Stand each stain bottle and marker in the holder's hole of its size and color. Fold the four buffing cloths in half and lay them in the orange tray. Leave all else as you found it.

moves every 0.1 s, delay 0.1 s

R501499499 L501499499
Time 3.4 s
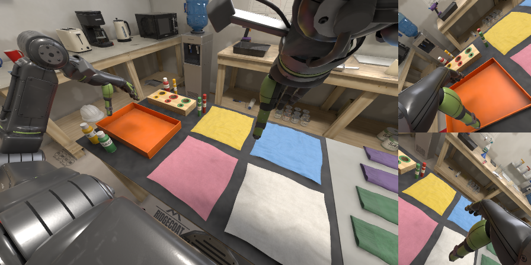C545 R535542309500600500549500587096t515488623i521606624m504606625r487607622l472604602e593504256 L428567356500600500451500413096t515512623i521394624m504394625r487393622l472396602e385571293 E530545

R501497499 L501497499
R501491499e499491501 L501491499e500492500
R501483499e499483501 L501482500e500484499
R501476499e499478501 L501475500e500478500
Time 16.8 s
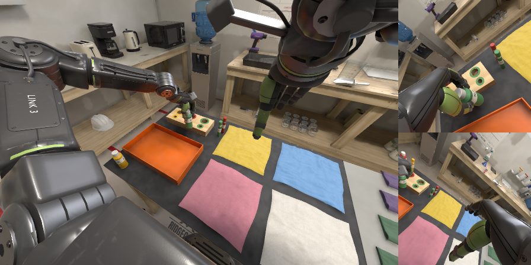C545 R535542309500600500549500587096t515488623i521606624m504606625r487607622l472604602e592504256 L487598382500600499452499412028t516477625i524434625m506433625r490457556l478458551e412522322 E530545

L532499533501487500500
L531503532501488500500e546507520
L528508530501490500500t500484496
L521512525501493500500
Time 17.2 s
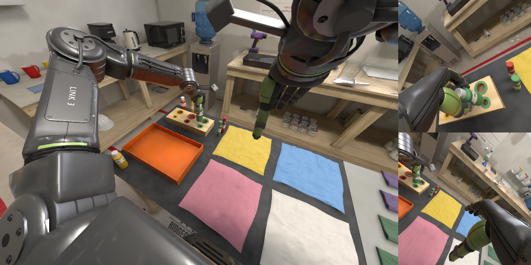C545 R535542309500600500549500587096t515488623i521606624m504606625r487607622l472604602e592503256 L500600396500600499469499405028t516477625i524434625m506433625r490457556l478458551e433520331 E530545

L514513518501495500500
L509510511
L506505506501499499500
L503501502
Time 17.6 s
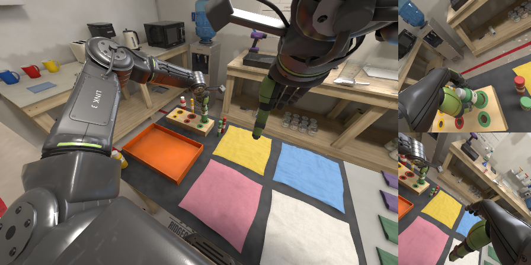C545 R534542309500600500549500587096t515488623i521606624m504606625r487607622l472604602e592503256 L506605404500600500475500403028t515477624i524434625m506433625r490457556l478458551e446526335 E530545

L500499500
hold
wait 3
L499498498
hold
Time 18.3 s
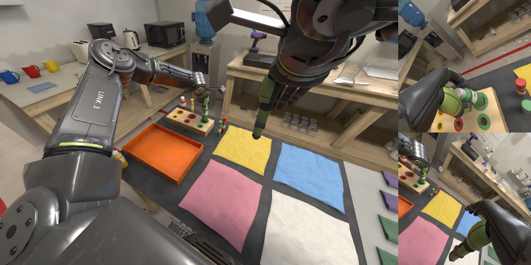C545 R535542309500600500549500587096t515488623i521606624m504606625r487607622l472604602e592503256 L506606405500600500475500403028t515477624i524434625m506433625r490457556l478458551e446526336 E530545

hold
L500498498
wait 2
L500499498500500501500
hold
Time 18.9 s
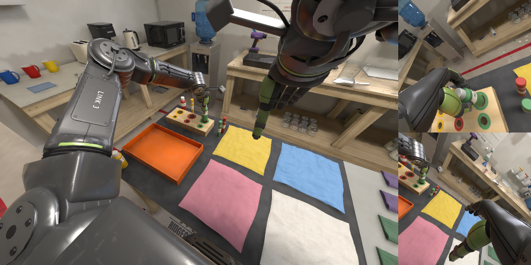C545 R535542309500600500549500587096t515488623i521606624m504606625r487607622l472604602e592503256 L506606404500600500475500403028t515477624i524434625m506433625r490457556l478458551e445526335 E530545

L501500498500500501500
L501501499500500502500
L501503499
L501505498500500501500
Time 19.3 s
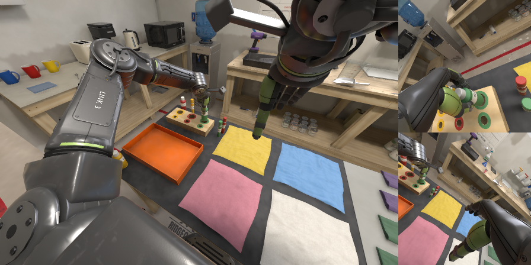C545 R535542309500600500549500587096t515488623i521606624m504606625r487607622l472604602e592503256 L506606405498600500475499403028t515477624i524434625m506433625r490457556l478458551e446526336 E530545

L501505498
L501505498
L501504498
L500504498e507500501
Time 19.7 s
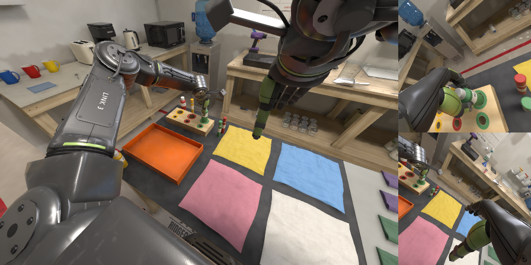C545 R535542309500600500549500587096t515488623i521606624m504606625r487607622l472604602e592503256 L506610404497600500475499403028t515477624i524434625m506433625r490457556l478458551e448527336 E530545

L500502499
L500500499
hold
L500499498
hold
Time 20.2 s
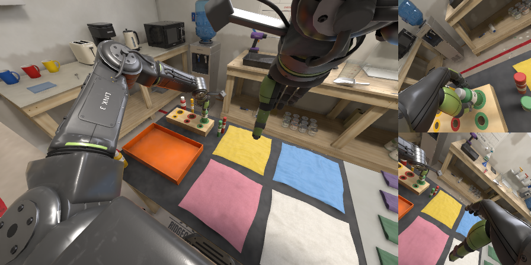C545 R534542309500600500549500587096t515488623i521606624m504606625r487607622l472604602e592503256 L506611404497600500475499403028t515477624i524434625m506433625r490457556l478458551e449527336 E530545

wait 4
L501498498
hold
hold
hold
Lt500491498i500504499m500505498
Lt500498500i500501500m500501500
Lt500502500i500498500m500498500
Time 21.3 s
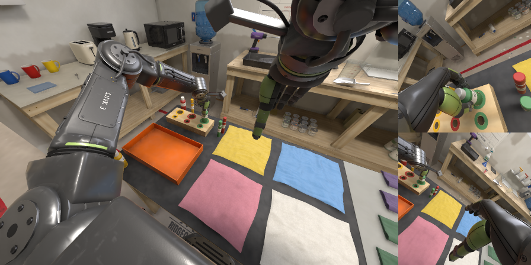C545 R535542309500600500549500587096t515488623i521606624m504606625r487607622l472604602e592503256 L506611404497600500475499403028t515477624i524434625m506433625r490457556l478458551e449527336 E530545

Lt500503500i500496500m500496500
Lt500507500i500491500m500491500r500501501l500501501
Lt500513500i500484500m500486500r500501502
Lt500509500i500487500r500502506l501502505
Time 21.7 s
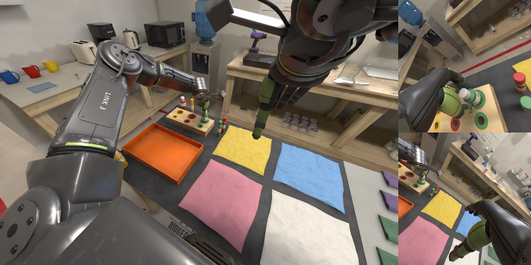C545 R535542309500600500549500587096t515488623i521606624m504606625r487607622l472604602e592503256 L506611404497600500475499403037t515481625i524430625m506428626r490457556l478458551e449527336 E530545

Lm500494500r500501504l500501504
Li500498500r500501507l501501506
Lr500501505
Lr500502503l501501503
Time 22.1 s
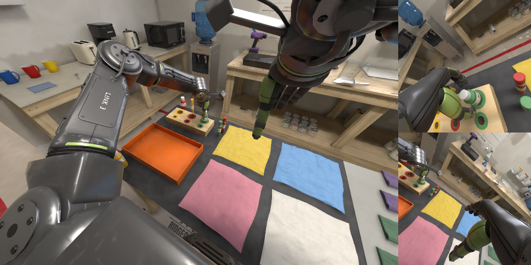C545 R535542309500600500549500587096t515488623i521606624m504606625r487607622l472604602e592503256 L506611404497600500475499403058t515490625i524417625m506417626r490459562l478460556e449527336 E530545

Lr500500502
Lr500500501l500500501
Ll500500501
hold
L501497498t500501500i500499500m500499500
L501492499
L500485499
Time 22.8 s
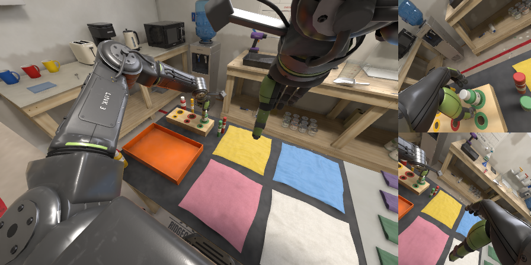C545 R535542309500600500549500587096t515488623i521606624m504606625r487607622l472604602e592503256 L506611404497600500475499403058t515490625i524417625m506417626r490460566l479461560e449527336 E530545

L500477499
L496473495
L485472488500502500500
L474477481499505500500
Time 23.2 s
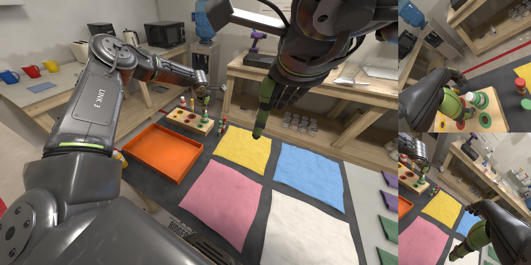C545 R534542309500600500549500587096t515488623i521606624m504606625r487607622l472604602e592503256 L506603404497600500475499403059t515490625i524416625m506416626r490460566l479461560e447523334 E530545

L467487476499507500500
L464496473500507500500
L462499472500507500500
L464499473500507500500
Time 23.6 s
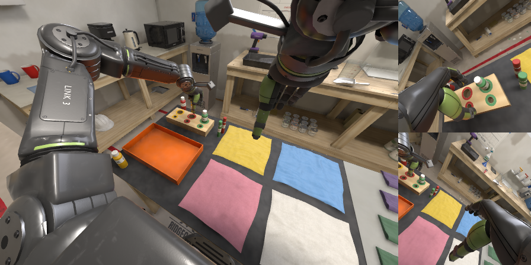C545 R534542309500600500549500587096t515488623i521606624m504606625r487607622l472604602e592503256 L493597395498600500467499406059t515490625i524416625m506416626r490460566l479461560e429519329 E530545

L464499473499507500500
L463499472499507500500
L463498473500507500500
L463498473500507500500
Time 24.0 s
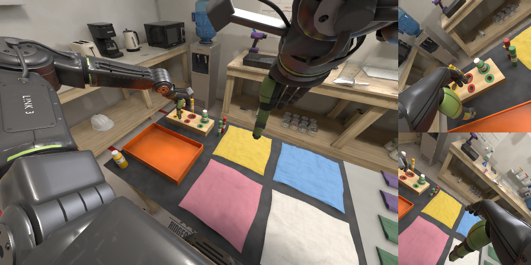C545 R535542309500600500549500587096t515488623i521606624m504606625r487607622l472604602e592504256 L477597383498600500457499410060t515490625i524416625m506416626r490460566l479461560e408523319 E530545

L464499474499506501500
L467499474499506501500
L470499476500507500500e474585470
L470500476499507500500e487584471
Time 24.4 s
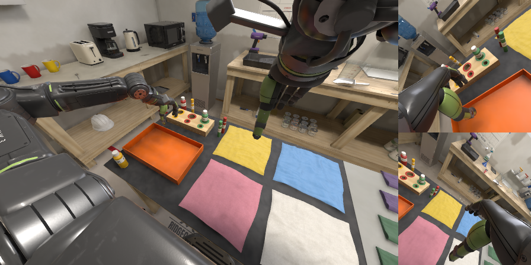C545 R535542309500600500549500587096t515488623i521606624m504606625r487607622l472604602e593504256 L462596372499600501449500414060t515491625i524416625m506416626r490460566l479461560e389545305 E530545

L464500475499506501500e495569468
L463498473499507501500e499555467
L462499473499507501500e500542467
L462499473499507501500
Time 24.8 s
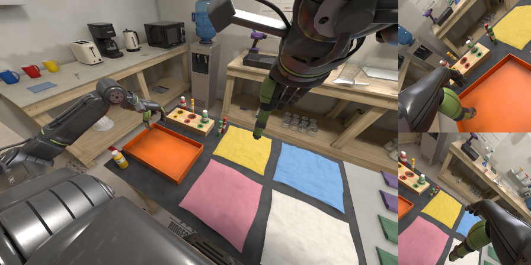C545 R535542309500600500549500587096t515488623i521606624m504606625r487607622l472604602e593504256 L448597362500600501440500420060t515491625i524416625m506416626r490460566l479461560e386577292 E530545

L461499473499507500500
L462498473499507500500
L462498473499507501500
L462499473499507501500
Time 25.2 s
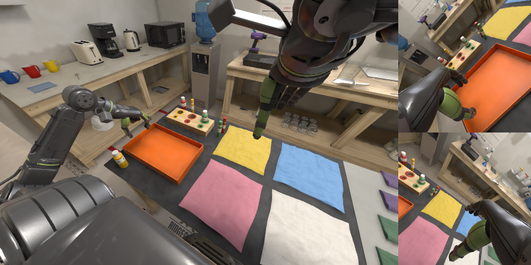C545 R535542309500600500549500587096t515488623i521606624m504606625r487607622l472604602e593504256 L432597350500600501432501427060t515491625i524416625m506416626r490460566l479461560e388590279 E530545

L463504473499507500500
L465510474499508500500e500506471
L472515478499507500500e496499470
L481518484500506501500e497499475
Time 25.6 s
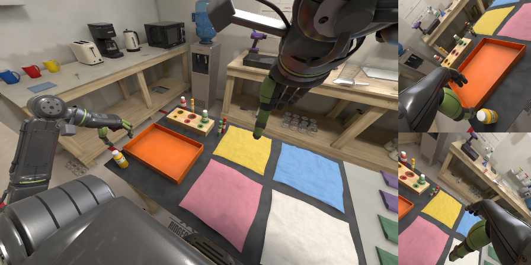C545 R535542309500600500549500587096t515488623i521606624m504606625r487607622l472604602e593504256 L417599339501600501424501435060t515491625i524416625m506416626r490460566l479461560e389596268 E530545

L488516489500505501500
L493511493
L497505497499501500500
hold
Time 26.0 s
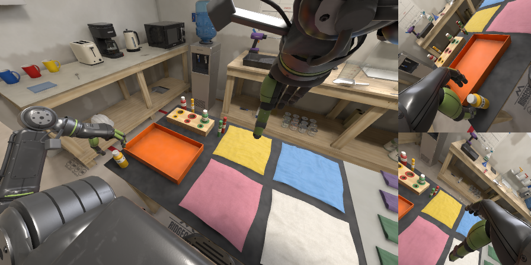C545 R535541309500600500549500587096t515488623i521606624m504606625r487607622l472604602e593504256 L411605334500600501419501441060t515491625i524416625m506416626r490460566l479461560e390596260 E530545

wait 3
L501499500
hold
L501499501
hold
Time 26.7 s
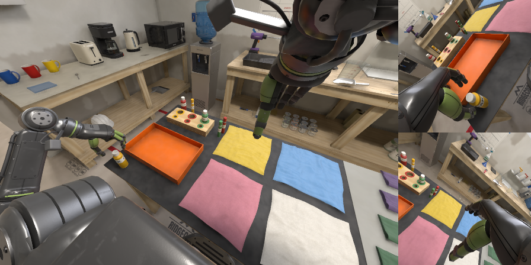C545 R535541309500600500549500587096t515488623i521606624m504606625r487607622l472604602e593504256 L411606334500600500419500441060t515491625i524416625m506416626r490460566l479461560e389596260 E530545

hold
L501499499
L501500499
L501502499
L500505499
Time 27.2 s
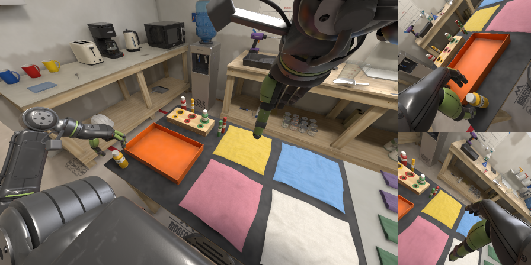C545 R535541309500600500549500587096t515488623i521606624m504606625r487607622l472604602e593504256 L411606334500600500419500441060t515491625i524416625m506416626r490460566l479461560e390596260 E530545

L500509499
L501513500
L501517500
L500518499
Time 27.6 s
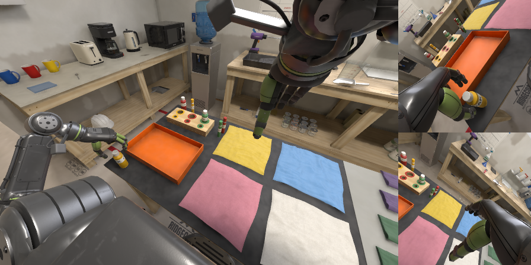C545 R535541309500600500549500587096t515488623i521606624m504606625r487607622l472604602e593504256 L410611334500600500419500441060t515491625i524416625m506416626r490460566l479461560e391598258 E530545

L501516499
L501512500
L501508500
L500504499
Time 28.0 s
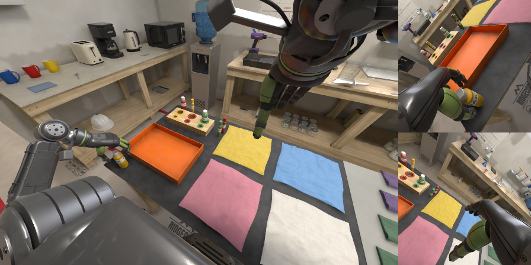C545 R535541309500600500549500587096t515488623i521606624m504606625r487607622l472604602e593504256 L410618334501600500419500441060t515491625i524416625m506416626r490460566l479461560e393600256 E530545

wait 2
L501499500
hold
Lt500496500i500505500m500505500
hold
Lt500495500i500505500m500505500
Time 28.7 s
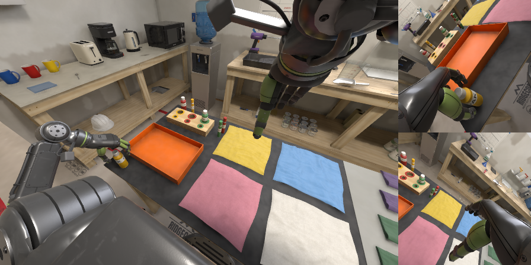C545 R535541309500600500549500587096t515488623i521606624m504606625r487607622l472604602e593504256 L410619334500600500419500441058t515490625i524417625m506417626r490460566l479461560e393600255 E530545

Lt500496500i500505500m500506500
Lt500496500i500505500m500506500
Lt500496500i500505500m500506500
Lt500496500i500505500m500506500
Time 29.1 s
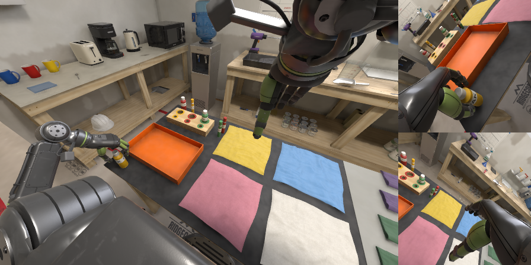C545 R535541309500600500549500587096t515488623i521606624m504606625r487607622l472604602e593504256 L410619334500600500419500441045t515485625i524424625m506425626r490460566l479461560e393600255 E530545

Lt500496500i500505500m500506500
Lt500495500i500505500m500506500
Lt500495500i500505500m500506500
Lt500495500i500505500m500506500
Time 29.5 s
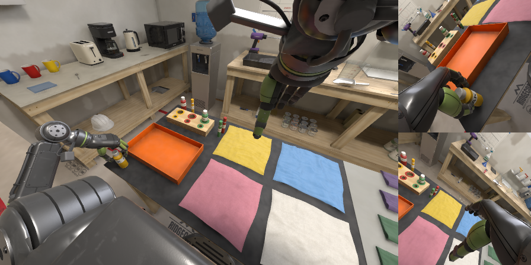C545 R535541309500600500549500587096t515488623i521606624m504606625r487607622l472604602e593504256 L410619334500600500419500441034t515480625i524430625m506432626r490460566l479461560e393600255 E530545

Lt500500499i500505500m500501499
Li500505500
Li500503500
Lt500491499i499501499m500505499
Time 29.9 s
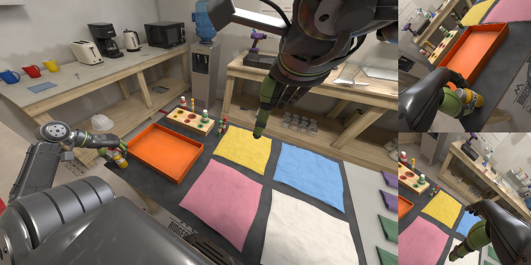C545 R535541309500600500549500587096t515488623i521606624m504606625r487607622l472604602e593504256 L410619334500600500419500441031t515480624i524435626m506433626r490460566l479461560e393600255 E530545

Lt501485498i499503499m500508498r500500497l500500498
Lm500507498l501500497
Li499505499r500500497
Lm500508498r500500497l501499497
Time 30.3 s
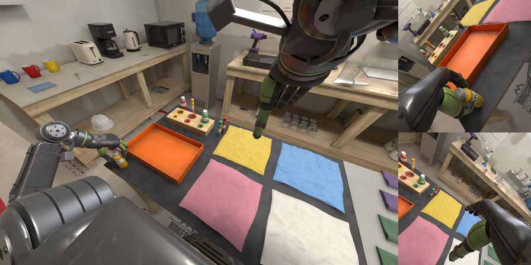C545 R535541309500600500549500587096t515488623i521606624m504606625r487607622l472604602e593504256 L410619334500600500419500441029t516478624i524435626m506434626r490460564l479461558e393600255 E530545

Lr500500497
Lm499508497r500500497l500500498
L501497499t500487497i499505498r500500497l500500498
L501493499t500486497l500500498
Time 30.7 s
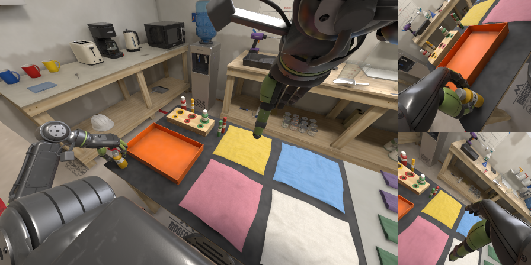C545 R535541309500600500549500587096t515488623i521606624m504606625r487607622l472604602e593504256 L410619334500600500419500441028t516478624i524435626m507434626r490460561l479460555e393600255 E530545

L501486500r500499497l500499498
L501477500m500508497l500499498
L503469502i500506499
L506463507500499501500t500485497m500509497r499499499l500499499
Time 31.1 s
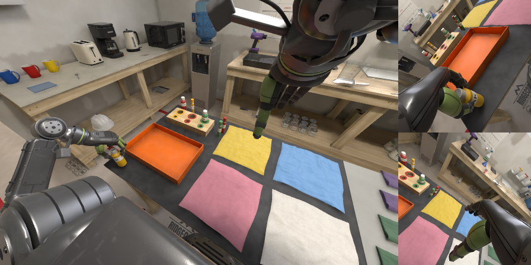C545 R535541309500600500549500587096t515488623i521606624m504606625r487607622l472604602e593504256 L410612334500600500419500441028t515478624i523436625m506435626r491459557l479459552e391598259 E530545

L511464515500497500500t500484497
L517475525500494500500i499506498r499498499
L523487533500492500500m500509496
L525494537500492500500
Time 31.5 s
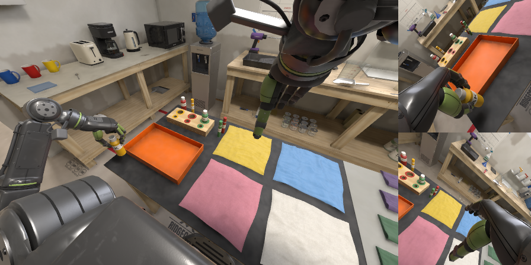C545 R535541309500600500549500587096t515488623i521606624m504606625r487607622l472604602e593504256 L415601341500600500422500437028t515478625i524436625m506434626r490458556l478459551e388593267 E530545

L525497538501492500500
L525498538501491500500
L525498537501491500500e497477528
L525498538501491500500e498473529
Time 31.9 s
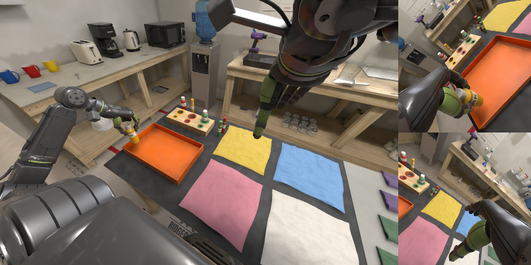C545 R535542309500600500549500587096t515488623i521606624m504606625r487607622l472604602e593504256 L426599359500600499432499427028t515478625i524436625m506435625r490457556l478458551e385582283 E530545

L525498537501491500500e500470530
L525498538501491500500e500464529
L526498537501491500500
L526498538501491499500
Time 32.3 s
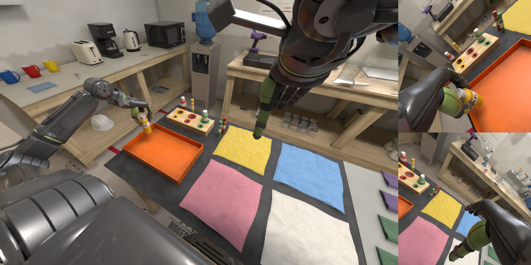C545 R535542309500600500549500587096t515488623i521606624m504606625r487607622l472604602e593504256 L435599374500600499440499420028t515478625i524436625m506435625r490457556l478458551e385572293 E530545

L524498537501491499500
L523497537501491500500e525423534
L524498537501491500500e536437535
L526498538501491500500
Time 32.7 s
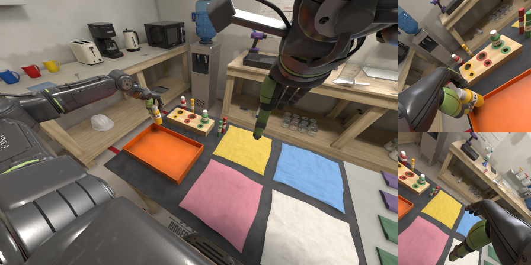C545 R535542309500600500549500587096t515488623i521606624m504606625r487607622l472604602e593504256 L446599390500600499451499413028t515478625i524436625m506435625r490457556l478458551e391542308 E530545

L526498538502491500500
L526498538502492499500
L525500537501492499500
L524504537501492500500
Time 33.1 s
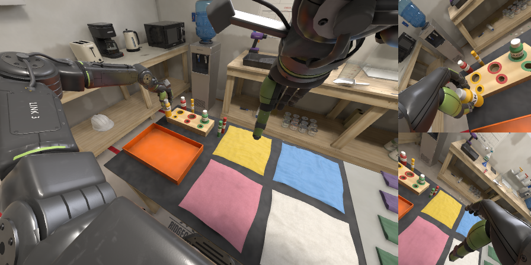C545 R535542309500600500549500587096t515488623i521606624m504606625r487607622l472604602e592504256 L456599407500600500463500407028t515478625i524436625m506435625r490457556l478458551e410528322 E530545

L523508534501493500500
L518512526501494500500
L513514518500496500500e534510514
L508511512500498500500t502484497i499505499e532503510
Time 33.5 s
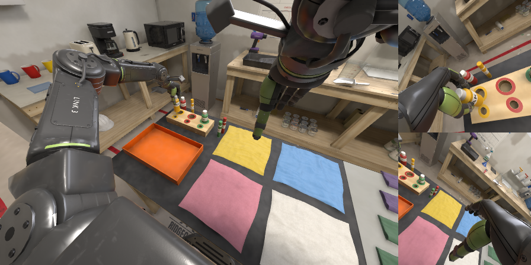C545 R535542309500600500549500587096t515488623i521606624m504606625r487607622l472604602e592504255 L465603422500600500473500404028t515478625i524436625m506435625r490457556l478458551e428531333 E530545

L504504508501498500500e526498506
L501499503502499500500e513498503
hold
L500498498
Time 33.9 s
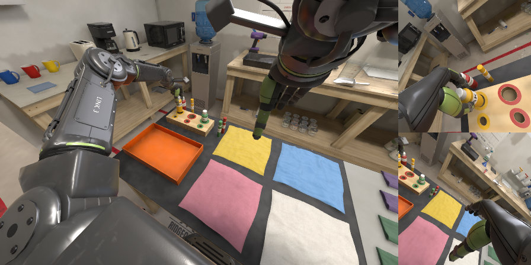C545 R535542309500600500549500587096t515488623i521606624m504606625r487607622l472604602e592503255 L467606426500600500476500403028t516478625i524436625m506435625r490457556l478458551e438530335 E530545

hold
hold
hold
L501498497t500484496m499510496
L500498496
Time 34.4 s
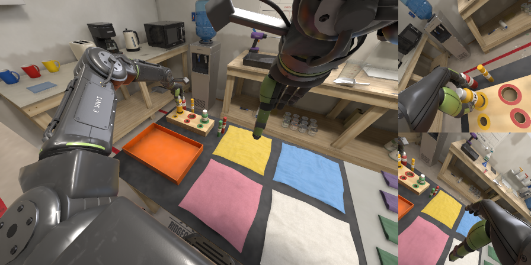C545 R535542309500600500549500587096t515488623i521606624m504606625r487607622l472604602e592503255 L467606426500600500476500403028t516478625i524436625m506435625r490457556l478458551e438530335 E530545

L500498497
hold
hold
hold
L500499499499500499500
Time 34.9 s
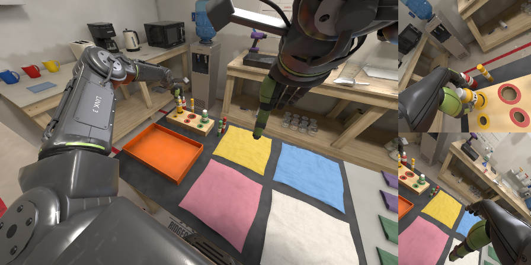C545 R535542309500600500549500587096t515488623i521606624m504606625r487607622l472604602e592503256 L467606426500600500476500403028t516478625i524435625m505435625r490457556l478458551e438530335 E530545

L500501500t499484496e508502502
L500501501e513499502
L501499501500500499500e513498501
Le508500501
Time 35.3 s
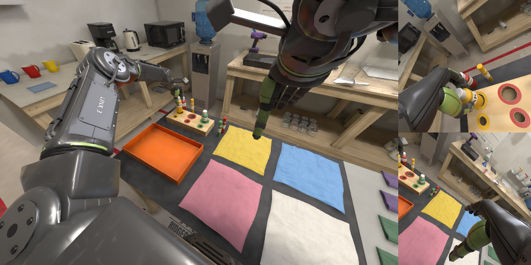C545 R535542309500600500549500587096t515488623i521606624m504606625r487607622l472604602e592503255 L467607427501600499476500403028t515478624i524436625m505435625r490457556l478458551e440530336 E530545

L500498499
hold
hold
hold
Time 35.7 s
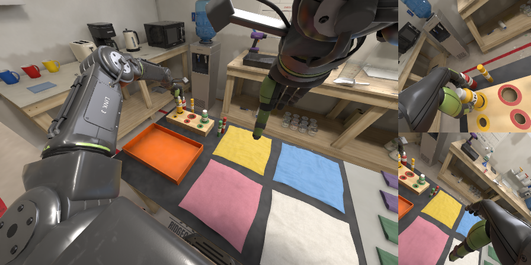C545 R535542309500600500549500587096t515488623i521606624m504606625r487607622l472604602e592503256 L467608427502600499475499403028t515478624i524436625m505435625r490457556l478458551e442529336 E530545

L501499498
R501504498e499506501 L501503498e503506501
R500513498e499514501 L501511498e502514501
R500519498e499520501 L500518498e501521501
R500519499e499521501 L500519498e500523501
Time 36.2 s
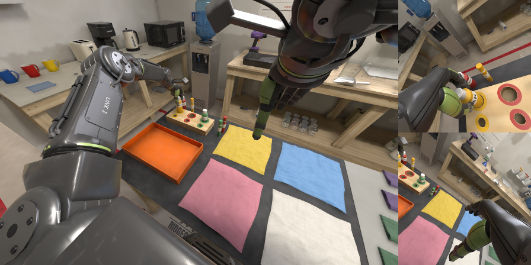C545 R535542309500600500549500587096t515488623i521606624m504606625r487607622l472604602e592504256 L467608427502600499475499403028t515478624i524436625m505435625r490457556l478458551e443529336 E530545

R501515499e499518501 L500514498e500519500
R501507498 L500506498
hold
hold
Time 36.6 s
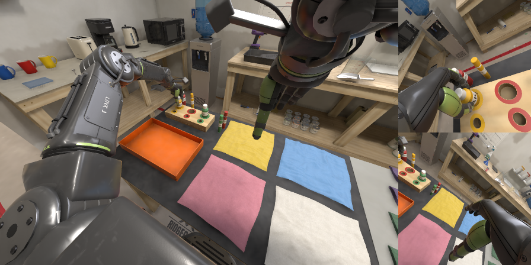C545 R535542309500600500549500587096t515488623i521606624m504606625r487607622l472604602e592503256 L467607427502600499476500403028t515478624i524436625m505435625r490457556l478458551e443529336 E530545

hold
R500500499 L500499499
Lt499487497m500508497
Lt500494499i500502499m500503499
